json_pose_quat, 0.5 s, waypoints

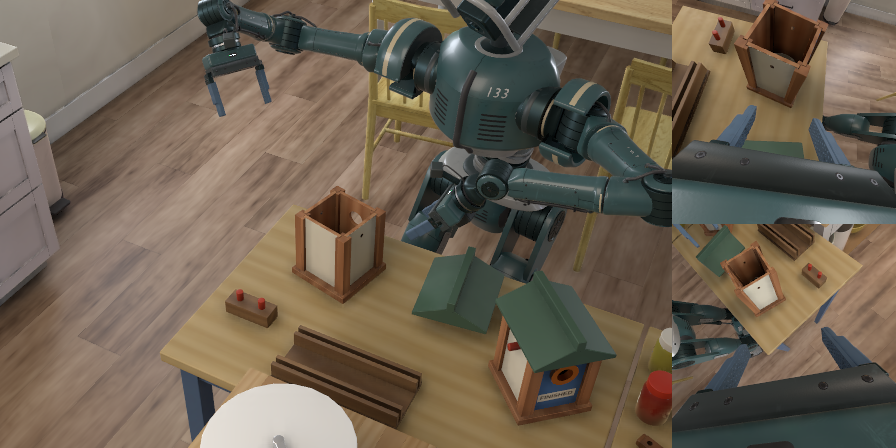R 405 -399 314, 20 55 -81, 94 -34 0, 100. L 362 55 195, 15 -64 -76, -98 -20 -2, 75. Base. Camera 1513 751 1304, -60 -48 -64, -63 77 1
{"right": {"position": [0.405, -0.399, 0.314], "rotation": [0.177, -0.779, -0.544, -0.255], "gripper": 0.100}, "left": {"position": [0.362, 0.055, 0.195], "rotation": [0.213, 0.722, -0.598, 0.277], "gripper": 0.075}, "base": [0.000, 0.000, 0.000]}

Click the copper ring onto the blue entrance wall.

{"left": {"position": [0.297, 0.239, 0.143], "rotation": [0.239, 0.756, -0.473, 0.384]}}
